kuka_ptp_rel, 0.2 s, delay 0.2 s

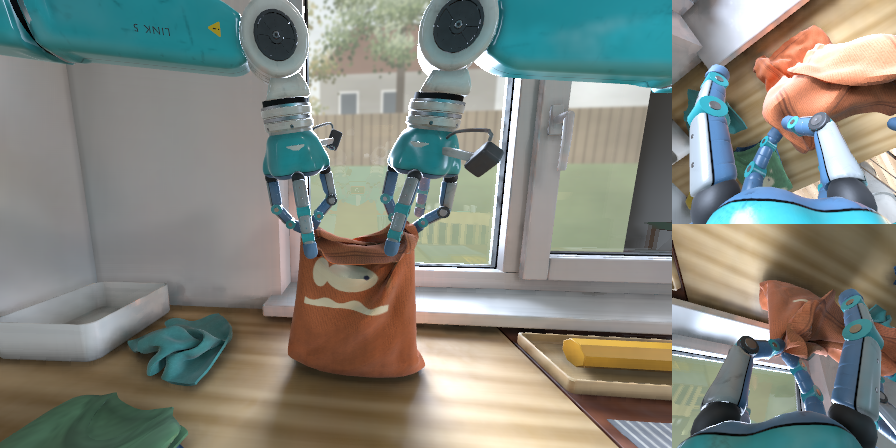R joints 88 44 -62 101 81 -90 13, 500 -100 264, 28 9 -96, 45 87 21, 0, tips 0 -7 120, 76 0 121, 0 5 118, -75 0 122. L joints 98 37 -74 91 -92 80 -7, 512 41 263, 26 -13 -96, 11 -98 16, 0, tips 0 6 119, 76 0 122, 0 -8 121, -75 0 122. Torso joints 401. Base. Head 0 8. Camera 170 0 313, 99 0 -14, 0 -100 0

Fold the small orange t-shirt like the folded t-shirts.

R: PTP_REL {A1 -1.24, A2 0.05, A3 -0.49, A4 2.49, A5 -0.12, A6 0.00, A7 2.58}
L: PTP_REL {A1 -1.05, A2 0.19, A3 -0.54, A4 2.45, A5 0.01, A6 0.02, A7 1.97}
L: GRIP(0.0)
